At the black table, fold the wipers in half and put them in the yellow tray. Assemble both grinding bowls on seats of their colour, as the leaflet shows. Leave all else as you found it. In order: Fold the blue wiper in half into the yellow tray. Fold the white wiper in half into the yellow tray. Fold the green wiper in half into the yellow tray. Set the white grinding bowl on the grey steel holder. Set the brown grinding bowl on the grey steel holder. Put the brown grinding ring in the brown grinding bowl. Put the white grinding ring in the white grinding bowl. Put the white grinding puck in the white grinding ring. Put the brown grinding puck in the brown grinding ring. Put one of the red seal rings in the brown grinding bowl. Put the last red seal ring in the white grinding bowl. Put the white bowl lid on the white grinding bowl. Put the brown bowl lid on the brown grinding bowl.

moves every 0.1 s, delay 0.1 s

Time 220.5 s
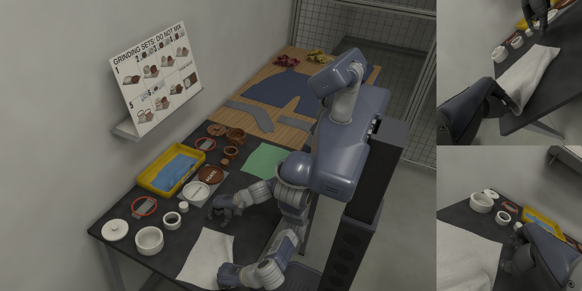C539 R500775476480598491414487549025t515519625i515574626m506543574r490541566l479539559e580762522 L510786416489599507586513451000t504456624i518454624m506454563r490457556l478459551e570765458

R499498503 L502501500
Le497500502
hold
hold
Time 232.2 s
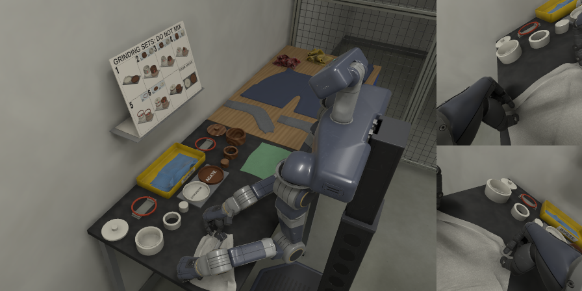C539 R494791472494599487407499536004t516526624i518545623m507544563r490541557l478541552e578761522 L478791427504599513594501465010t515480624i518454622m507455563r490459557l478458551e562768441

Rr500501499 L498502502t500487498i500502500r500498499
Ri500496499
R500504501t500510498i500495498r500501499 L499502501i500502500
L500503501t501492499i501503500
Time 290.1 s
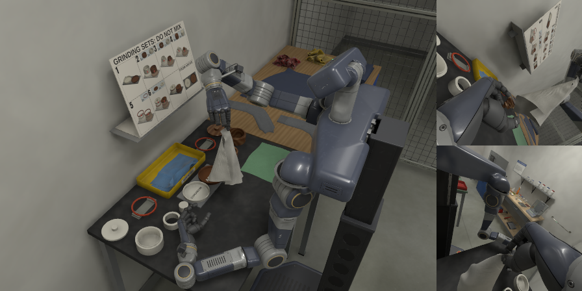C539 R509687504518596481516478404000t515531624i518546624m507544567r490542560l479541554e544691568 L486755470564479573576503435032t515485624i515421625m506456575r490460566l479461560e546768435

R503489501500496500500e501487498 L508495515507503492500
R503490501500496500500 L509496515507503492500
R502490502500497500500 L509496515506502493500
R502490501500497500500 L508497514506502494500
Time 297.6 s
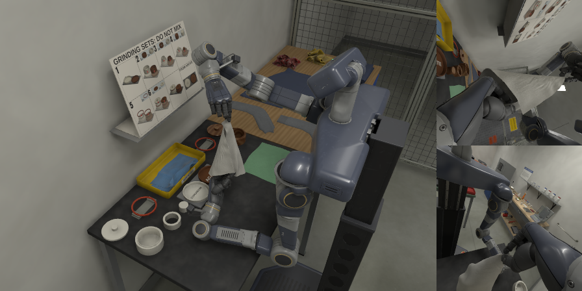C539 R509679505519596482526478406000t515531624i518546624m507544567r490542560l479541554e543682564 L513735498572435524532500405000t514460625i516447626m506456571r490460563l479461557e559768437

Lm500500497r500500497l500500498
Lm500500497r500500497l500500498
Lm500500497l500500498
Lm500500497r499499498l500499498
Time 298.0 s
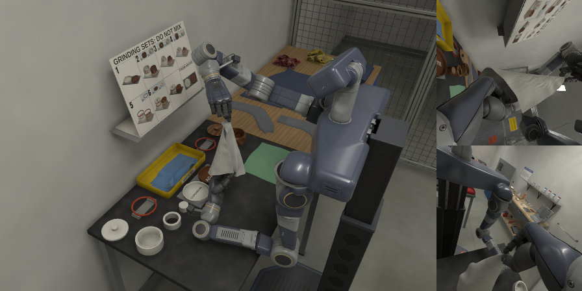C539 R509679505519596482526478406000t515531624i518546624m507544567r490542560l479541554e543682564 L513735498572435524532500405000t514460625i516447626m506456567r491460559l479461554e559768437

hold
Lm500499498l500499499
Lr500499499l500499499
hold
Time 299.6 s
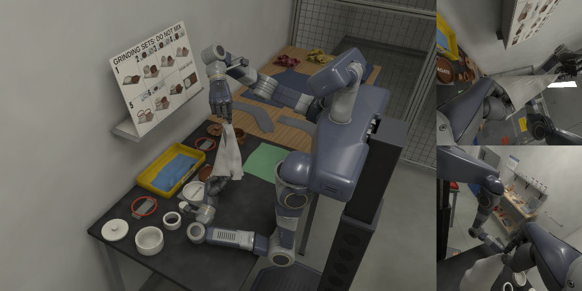C539 R510682507515596479504478403000t515531624i518546624m507544567r490542560l479541554e548686573 L510734493578446531537500407000t514460625i516447626m506455563r490457556l478458551e556769438

R504505504499512501500 L495496492497497507500
R504506504500512501500 L495495493497496507500
R504506504500512500500 L495495494497496507500
R505506505500512500500 L496495493497497508500
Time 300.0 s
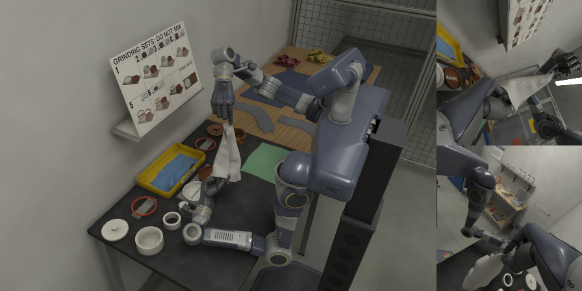C539 R511684508511596476486477404000t515531624i518546624m507544567r490542560l479541554e553690580 L507732490582456538542499409000t514460625i516447626m506455563r490457556l478458551e554769438

R505505505500512500500 L496495494497497508500
R504505504500512500500e516504515 L497495495497496507500
R504506504500512500500 L497495496497496507500
R505506505500511500500 L497495497497496508500
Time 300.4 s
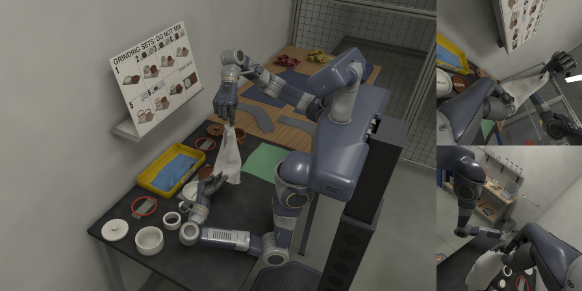C539 R512687510506596474468477408000t515531624i518546624m507544567r490542560l479541554e559693586 L505731488584468544547500412000t514460625i516447626m506455563r490457556l478458551e550768438

R505506506500511500500 L497494497496496508500
R504506506500512501500 L497494497496495508500
R503506507499512501500 L497494497496495508500
R503506507499512500500 L497493498496495508500
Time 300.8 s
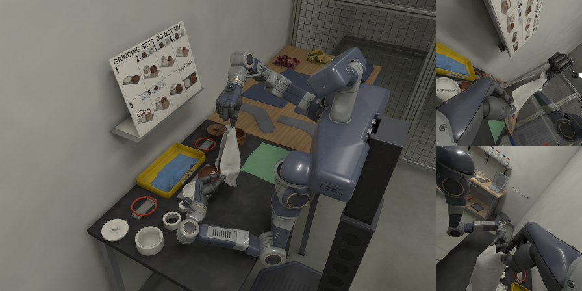C539 R513690513501596473452477415000t515531624i518546624m507544567r490542560l479541554e565695591 L503729487584481552553501415000t514460625i516447626m506455563r490457556l478458551e548768437

R504506508500512500500 L497493498496495508500
R504507508500512500500 L497493498496495508500
R503507508500512500500e518500510 L497494498496494508500
R503506508500512500500 L497493499496494508500
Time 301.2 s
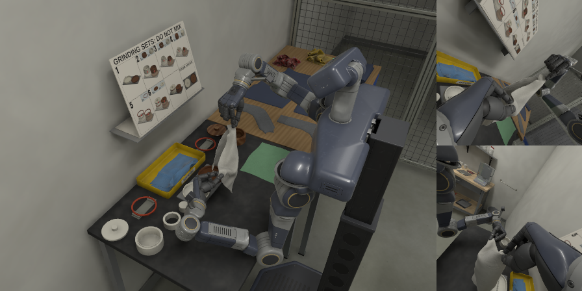C539 R514693517496596473437476426000t515531624i518546624m507544567r490542560l479541554e572697595 L502727487581495559559502419000t514460625i516447626m506455563r490457556l478458551e545767437

R503506508500512501500 L497493499495495508500
R503507508500512501500 L497494500495495508500
R503507509500512500500 L498494500496495508500
R504507509500512500500 L499494500496495508500e494499495
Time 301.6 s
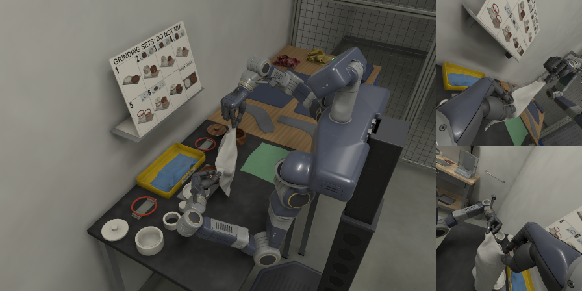C539 R515696521490596474425476439000t515531624i518546624m507544567r490542560l479541554e580697599 L499725487575509565565504424000t515460625i516447626m506455563r490457556l478458551e542767436

R504507508500511501500 L499495501496495507500
R504507508500511501500 L499495502496496507500
R503507508500512500500 L499494503495496508500
R503508509500512500500e515495504 L499494503495496508500
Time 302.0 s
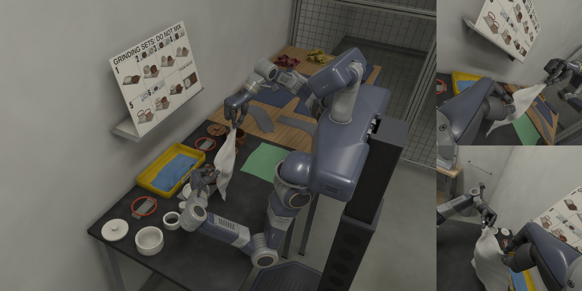C539 R515699525485596476415475453000t515531624i518546624m507544567r490542560l479541554e586698601 L498723488569522569569507428000t515460625i516447626m506455563r490457556l478458551e540766435

R503508509500512501500 L500495504496496507500
R504508509500512501500 L500495504496495507500
R504508508500512501500 L500495505496495508500
R503508509500512501500 L501496505495496508500
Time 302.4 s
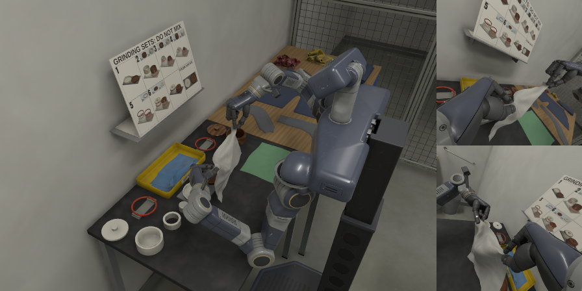C539 R516703529480596479408474470000t515531624i518546624m507544567r490542560l479541554e593697603 L497722490561534572573510433000t515460625i516447626m506455563r490457556l478458551e537766435

R503508509500512500500 L501496505495496507500
R503509509500512500500 L500496505496496507500
R503508509500512501500 L500496506496496508500
R504508509500512501500 L501497506495495508500
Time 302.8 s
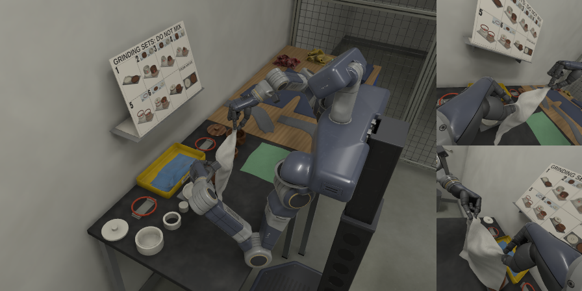C539 R517707534476595482404474487000t515531624i518546624m507544567r490542560l479541554e598696604 L497721493552546572576514437000t515460625i516447626m506455563r490457556l478458551e534765434

R504509509500512501500 L501498506495495508500
R503508509501512501500e507495502 L501498506496495508500
R503508509501512501500 L501498506496495508500
R503508510500512502500 L501499507495495508500
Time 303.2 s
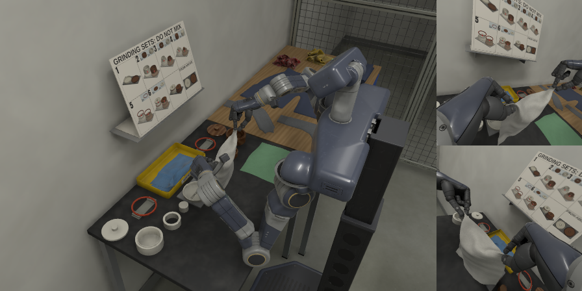C539 R518711538472595487404472505000t515531624i518546624m507544567r490542560l479541554e601695605 L496720496540557572578519441000t515460625i516447626m506455563r490457556l478458551e533764435

R503509510500512502500 L501499508495495508500
R503509510500512501500 L502498508495494508500
R503508509500512501500 L502498508495494508500
R504508509500512502500 L502498509496494508500
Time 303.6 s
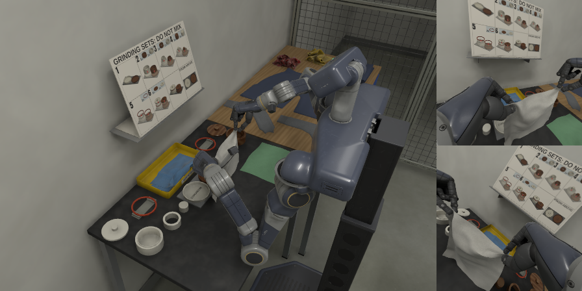C539 R519715543468594492407470523000t515531624i518546624m507544567r490542560l479541554e602696605 L496720499527567570581524446000t515459625i516447626m506455563r490457556l478458551e532764436

R504509510500512502500 L502499509496494508500
R503509510500511502500e498500499 L503500510495495508500
R503508509500510502500e498498499 L502499509495495507500
R503506508501509501500 L502499507496495507500
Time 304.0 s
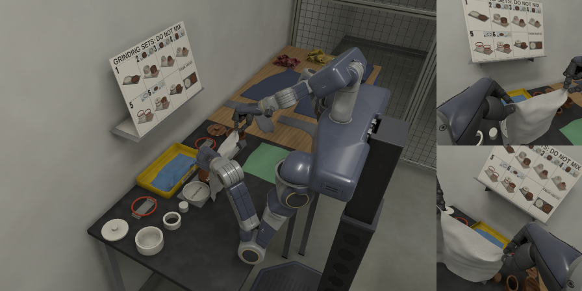C539 R519719548464593498414467539000t514531624i518546624m507544567r490542560l479541554e602696605 L496720504512574566581531451000t515459625i516447626m506455563r490457556l478458551e531764437

R502504505501507501500 L502499505498497505500
R501503503500505501500 L502499504499498503500
R501502501 L501499501499499502500
L501499500
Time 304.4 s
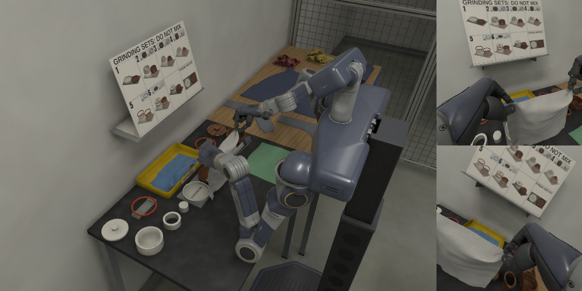C539 R520721551462593501418466547000t514531624i518546624m507544567r490542560l479541554e600696604 L496720506504577564582534453000t515459625i516447626m506455563r490457556l478458551e530763438

hold
hold
hold
hold
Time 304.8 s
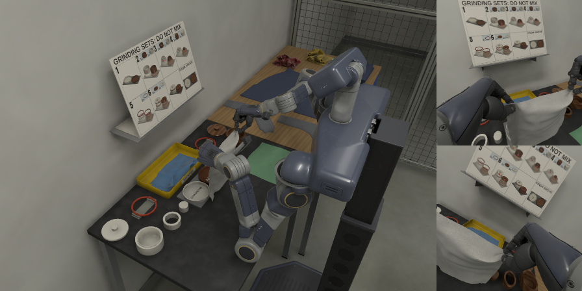C539 R520721551462593502418466547000t514531624i518546624m507544567r490542560l479541554e600697604 L496720506504577564581534453000t515459625i516447626m506455563r490457556l478458551e529763438

L501500498
L500501498
R500499498
hold
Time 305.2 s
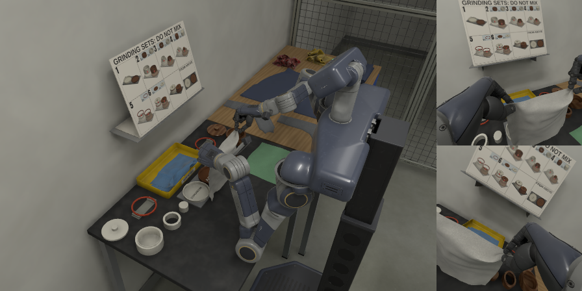C539 R520721551462593502418466547000t514531624i518546624m507544567r490542560l479541554e600697604 L496720506504577564581534453000t515459625i516447626m506455563r490457556l478458551e530763438

R501500499
hold
hold
hold
hold
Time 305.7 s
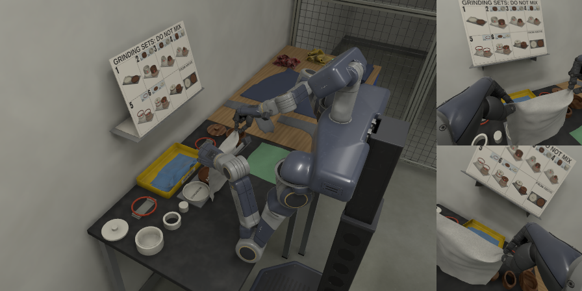C539 R520721550462593502418466547000t514531624i518546624m507544567r490542560l479541554e600697604 L496720506504577564581534453000t515459625i516447626m506455563r490457556l478458551e530763438

hold
hold
hold
hold
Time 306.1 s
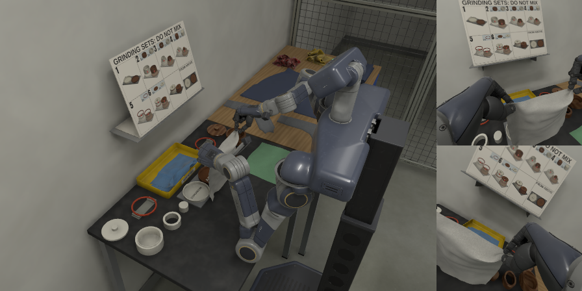C539 R520721550462593502418466547000t514531624i518546624m507544567r490542560l479541554e600697604 L496720506504577564581534453000t515459625i516447626m506455563r490457556l478458551e530763438

hold
hold
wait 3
R498499501500500501500 L499499500
R495499503 L496500502500499501500
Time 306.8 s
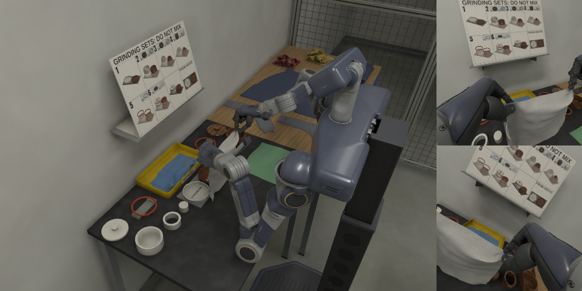C539 R520721550462593502418466547000t514531624i518546624m507544567r490542560l479541554e600697604 L496720506504577564581534453000t515459625i516447626m506455563r490457556l478458551e530763438

R493499506501500501500 L493500504500499502500
R491499507502500502500 L491500505500500503500
R489499507501500503500 L489500505500499503500
R488498508501500503500 L488500505500499503500
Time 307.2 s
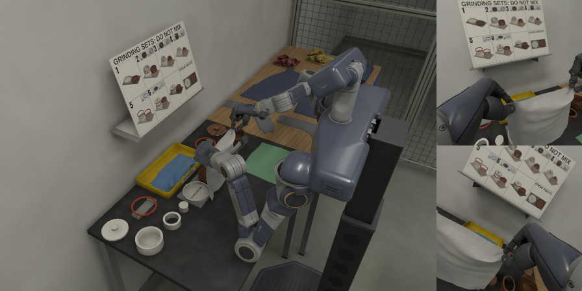C539 R516721554460592503419463546000t514531624i518546624m507544567r490542560l479541554e601698604 L492720508501577564581537454000t515459625i516447626m506455563r490457556l478458551e529763439

R488499508502500502500e500499500 L488500506500499503500
R488499508502500502500e501499501 L488500506500499503500
R488499508501500503500e502501500 L488500506501499503500
R489499508501500503500e502502500 L488500506501499503500
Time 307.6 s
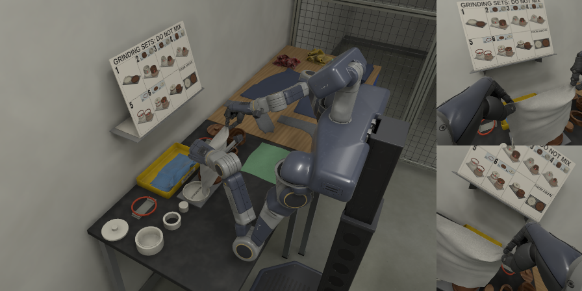C539 R510721558457590505421460546000t514531624i518546624m507544567r490542560l479541554e601698604 L486721511497577563580540455000t515459625i516447626m506455563r490457556l478458551e528763439

R489499508501500502500e500504500 L488500506500499503500
R488499508501500502500 L488500506500499503500
R488499507502500502500 L488500506500500503500
R488499507502500503500 L488500507500500503500
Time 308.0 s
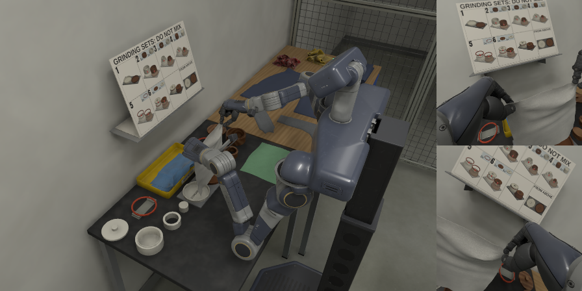C539 R504721562454589506422457545000t515531624i518546624m507544567r490542560l479541554e601700604 L480721514493577563578544456000t515459625i516447626m506455563r490457556l478458551e527762440

R488499507501500503500 L488500507501499503500
R488499507501500502500 L488500506501499503500
R489499507502500502500e497501500 L488500506500499503500
R489499507502500503500e498500500 L487500507500499503500
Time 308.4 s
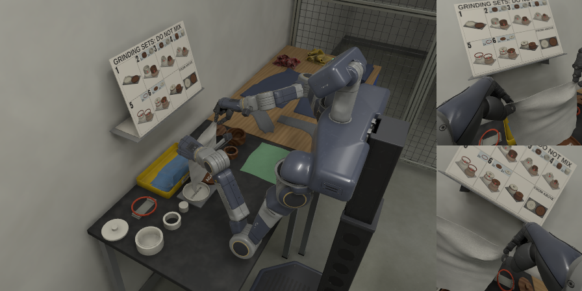C539 R498721565451587508423453544000t515531624i518546624m507544567r490542560l479541554e600701604 L474721518489576564577547456000t515459625i516447626m506455563r490457556l478458551e525761441

R488500506501500503500 L488500507501499503500
R488500506501500503500 L488499506501499504500
R488500506501500503500 L487500506500499504500
R489499506502500503500 L487500507500499503500
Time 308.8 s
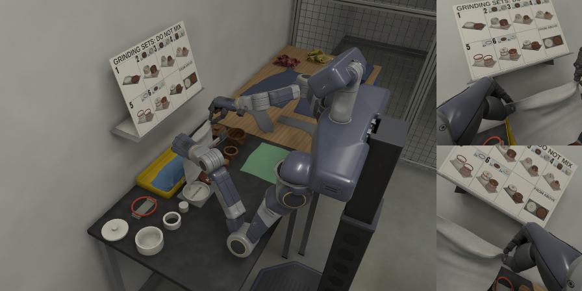C539 R492721568448585510425449543000t515531624i518546624m507544567r490542560l479541554e599702604 L468722521485576564575551457000t515459625i516447626m506455563r490457556l478458551e523760441

R489499506 L488500507501499503500
R489500507501500502500e496502499 L488499507501499503500
R488500506501500503500e495501499 L487500507501499503500
R488500506502500503500 L487500507500499503500
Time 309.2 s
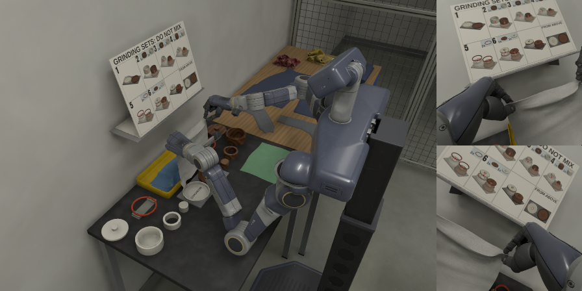C539 R487721572445583511427446542000t515531624i518546624m507544567r490542560l479541554e597704603 L461722525481575564573554458000t515459625i516447626m506455563r490457556l478458551e521759443

R489500506 L488500507500499503500
R489500506501500502500 L488500507
R489500507 L488501507500499502500
R489500507501500502500 L487501507500499502500e493495500
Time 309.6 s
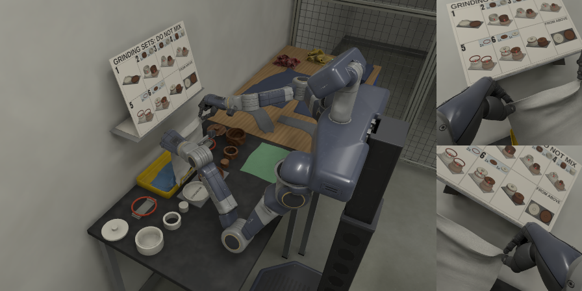C539 R481721575443581512429443541000t515531624i518546624m507544567r490542560l479541554e595705603 L455722528478574563572557459000t515459625i516447626m506455563r490457556l478458551e519758444

R488501507 L487502507500499502500
R488504506 L487503506
R489506506501501501500e493503498 L488505506500499501500
R490506505 L490506506
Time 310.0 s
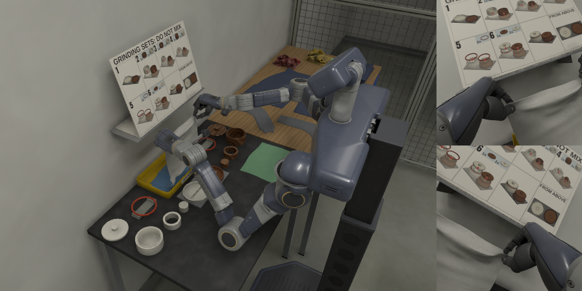C539 R475723578442580513429442541000t515531624i518546624m507544567r490542560l479541554e592706602 L449724532475574563571558460000t515459625i516447626m506455563r490457556l478458551e516756444

R493507503500500501500 L493508504501500501500
R497508502 L496508501
R499508501 L498507500
R500506500 L500506500
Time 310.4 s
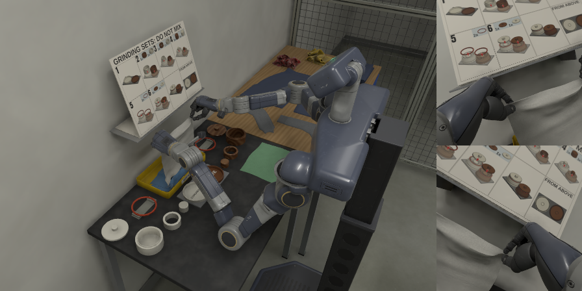C539 R472726580441579514430441541000t515531624i518546624m507544567r490542560l479541554e590709601 L446727534475573563570559460000t515459625i516447626m506455563r490457556l478458551e516756445

R500503499
L501501499
hold
hold
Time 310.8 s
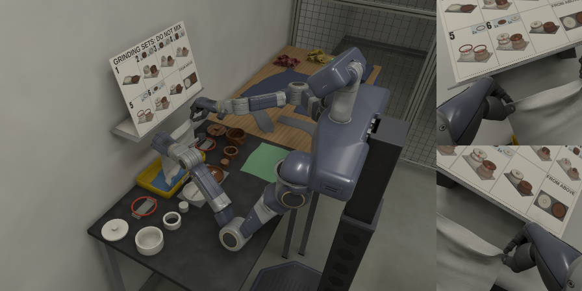C539 R472728580441579514430441541000t515531624i518546624m507544567r490542560l479541554e590710601 L446729534474573563570559460000t515459625i516447626m506455563r490457556l478458551e517756445

hold
hold
hold
hold
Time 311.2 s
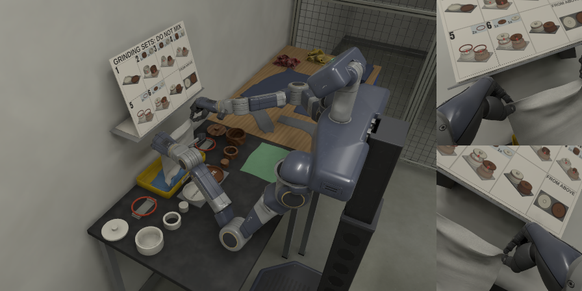C539 R472728580441579514430441541000t515531624i518546624m507544567r490542560l479541554e590710601 L446729534474573563570559460000t515459625i516447626m506455563r490457556l478458551e517756445

hold
hold
hold
R500501499 L500501500
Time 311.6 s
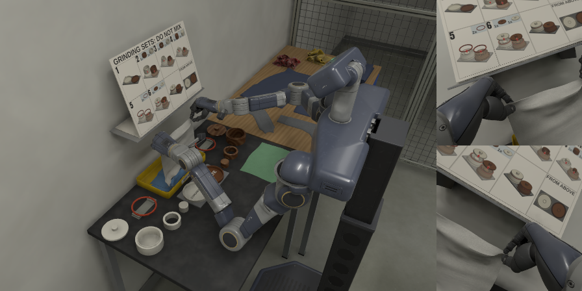C539 R472728580441579514430441541000t515531624i518546624m507544567r490542560l479541554e590710601 L446729534474573563570559460000t515459625i516447626m506455563r490457556l478458551e517756445

R500504499 L499503500499500500500
R499507500 L498505501
R499509501 L498506502499500501500
R498510500501500499500 L497508502
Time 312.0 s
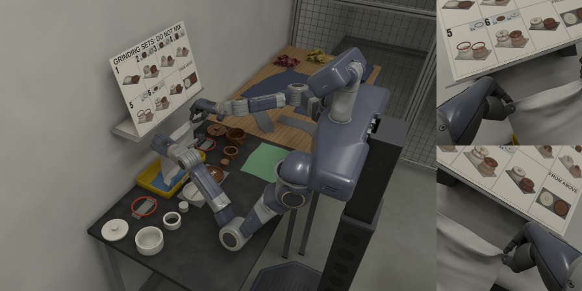C539 R471730580441579514430441541000t515531624i518546624m507544567r490542560l479541554e590712600 L445731534474574562570558460000t515459625i516447626m506455563r490457556l478458551e517756445

R498511500e497502499 L496509502
R497510501500499500500 L496509502500499500500
R496509502 L496509503499499500500
R496509503 L495508503
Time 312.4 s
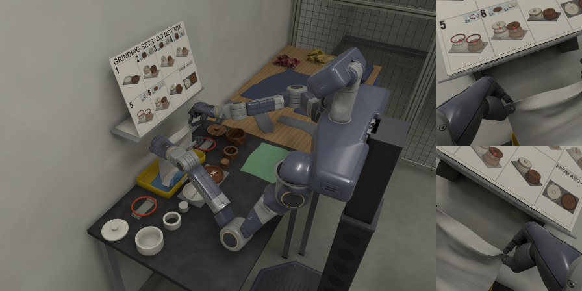C539 R470735581441580514429441540000t515531624i518546624m507544567r490542560l479541554e590713600 L443735536474574562570558460000t515459625i516447626m506455563r490457556l478458551e517757445

R495509503500500499500 L494508503
R495509503 L494509503
R494508503 L494509503499500500500
R493508503499500500500 L494508503499499499500
